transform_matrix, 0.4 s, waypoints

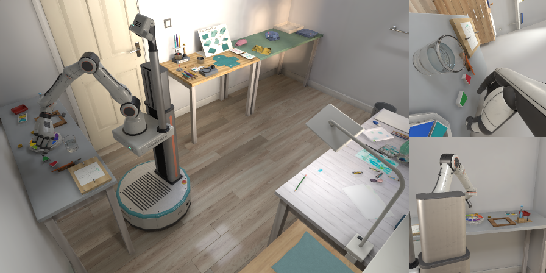R 584 -243 82, 56 -11 -82, 22 98 2, 48, tips 21 18 177, 21 114 178, 9 62 106, -14 57 94, -30 56 84. Base. Camera 835 1329 1196, -58 -51 -64, -66 75 0
matrix: -0.796 0.218 0.565 0.584 0.187 0.976 -0.113 -0.243 -0.576 0.016 -0.817 0.082; gripper: 0.048; thumb: 0.021 0.018 0.177; index: 0.021 0.114 0.178; middle: 0.009 0.062 0.106; ring: -0.014 0.057 0.094; little: -0.030 0.056 0.084
base: 0.000 0.000 0.000

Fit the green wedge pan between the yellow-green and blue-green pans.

matrix: -0.809 0.167 0.564 0.591 0.149 0.986 -0.078 -0.233 -0.569 0.021 -0.822 0.075; gripper: 0.049; thumb: 0.021 0.019 0.177; ring: -0.014 0.056 0.093
